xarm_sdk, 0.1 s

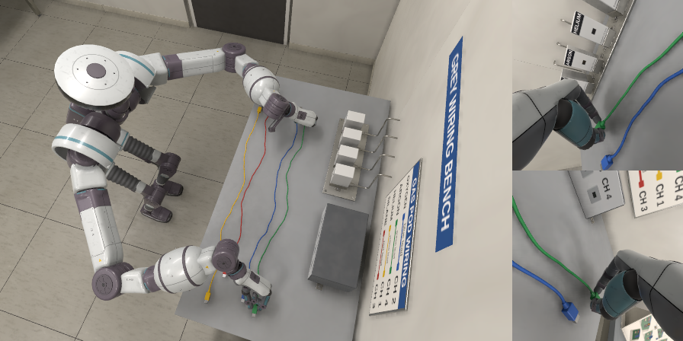R 870 -525 38, 6 -61 -79, 100 7 2, 1, tips 21 43 153, 24 75 155, 9 54 81. L 872 314 42, 6 59 -80, -100 6 -3, 2, tips 21 -42 153, 24 -75 155, 9 -55 81. Base. Camera 927 -596 1321, -15 41 -90, 96 29 -2
right.set_servo_cartesian([869.5, -524.9, 37.7, 178.3, 38.1, 93.0])
right.set_gripper_position(11)
right.move_thumb(21.2, 42.5, 152.8)
right.move_index(24.1, 74.7, 154.9)
right.move_middle(8.7, 54.1, 80.8)
left.set_servo_cartesian([871.7, 313.9, 41.6, -177.8, 36.7, -92.3])
left.set_gripper_position(17)
left.move_thumb(21.1, -41.9, 153.1)
left.move_index(23.9, -74.8, 154.7)
left.move_middle(8.8, -54.6, 80.8)
base.move(0.0, 0.0, 0.0)

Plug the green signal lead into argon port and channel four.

right.set_servo_cartesian([874.5, -510.8, 56.9, 178.3, 38.1, 99.5])
right.set_gripper_position(2)
right.move_thumb(22.0, 47.9, 150.8)
right.move_index(24.7, 68.6, 153.0)
right.move_middle(8.7, 55.0, 79.6)
left.set_servo_cartesian([875.5, 308.7, 62.6, -177.8, 36.7, -99.1])
left.set_gripper_position(0)
left.move_thumb(21.9, -47.7, 151.6)
left.move_index(24.7, -69.0, 153.1)
left.move_middle(8.7, -55.1, 80.2)
base.move(0.0, 0.3, 0.0)
